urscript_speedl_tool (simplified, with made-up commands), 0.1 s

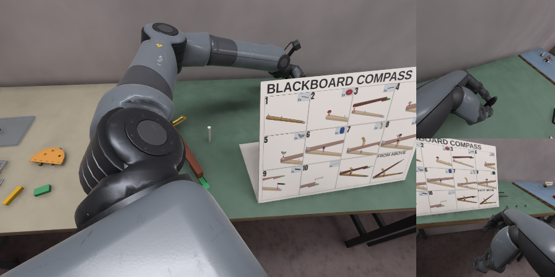R 422 427 17, -44 87 23, 46 -1 89, 36, tips 17 10 124, 27 82 125, 6 44 75, -13 40 67. L 363 445 602, 67 57 -48, -40 -26 -88, 0, tips 16 -35 123, 24 -58 125, 6 -44 69, -13 -40 60. Base. Head 57 51. Camera 495, 0 78 63, 100 0 0

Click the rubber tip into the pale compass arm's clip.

right: speedl(in_tool([0.000, 0.000, 0.000, 0.00, 0.00, 0.00]), a=5)
right: rq_move(158)
right: set_thumb([0.000, 0.000, 0.000])
right: set_index([0.000, 0.000, 0.000])
right: set_middle([0.000, 0.000, 0.000])
right: set_ring([0.000, 0.000, 0.000])
left: speedl(in_tool([0.051, 0.015, -0.040, 0.00, 0.00, 0.00]), a=5)
left: rq_move(255)
left: set_thumb([0.000, 0.000, 0.000])
left: set_index([0.000, 0.000, 0.000])
left: set_middle([0.000, 0.000, -0.010])
left: set_ring([0.000, -0.010, -0.009])
set_base([0.000, 0.000, 0.00])
set_head([0.00, 0.00])
